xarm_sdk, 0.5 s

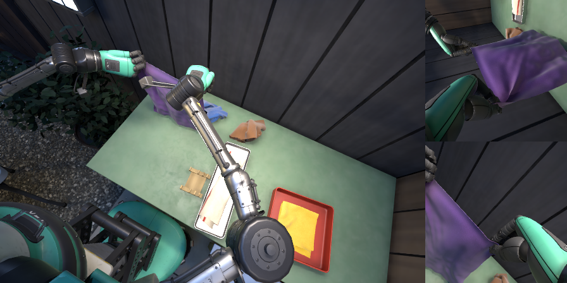R 607 -89 1061, 24 6 -97, 94 25 25, 0, tips 16 45 125, 26 52 126, 4 49 126, -13 47 122, -28 49 109. L 620 146 1046, 86 7 -51, -8 100 0, 0, tips 12 -43 125, 18 -51 126, 3 -50 127, -13 -47 121, -27 -49 109. Base. Camera 238 -305 1560, 41 15 -90, 45 -89 5
right.set_servo_cartesian([607.2, -89.2, 1061.0, 165.5, 0.3, 104.6])
right.set_gripper_position(0)
right.move_thumb(15.7, 45.3, 124.7)
right.move_index(25.7, 51.7, 126.1)
right.move_middle(3.8, 48.9, 125.5)
right.move_ring(-12.8, 46.6, 121.7)
right.move_little(-27.7, 49.2, 109.3)
left.set_servo_cartesian([619.6, 145.8, 1046.3, 179.9, 59.3, -175.4])
left.set_gripper_position(0)
left.move_thumb(11.9, -43.2, 125.1)
left.move_index(17.9, -51.4, 125.7)
left.move_middle(3.0, -50.1, 126.6)
left.move_ring(-12.8, -47.0, 121.1)
left.move_little(-27.1, -49.1, 108.7)
base.move(0.0, 0.0, 0.0)

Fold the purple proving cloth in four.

right.set_servo_cartesian([591.7, -89.2, 1042.5, 165.5, 0.2, 104.7])
right.move_thumb(17.3, 67.2, 115.3)
right.move_index(19.7, 35.8, 120.4)
right.move_middle(4.5, 42.6, 122.4)
right.move_ring(-12.8, 46.5, 121.7)
right.move_little(-27.7, 49.7, 109.3)
left.set_servo_cartesian([601.7, 146.0, 1028.8, 179.8, 59.3, -175.4])
left.move_thumb(17.5, -69.3, 114.5)
left.move_index(19.5, -36.3, 119.2)
left.move_middle(4.4, -41.1, 121.4)
left.move_little(-27.0, -49.0, 108.7)
base.move(0.1, -0.1, 0.0)
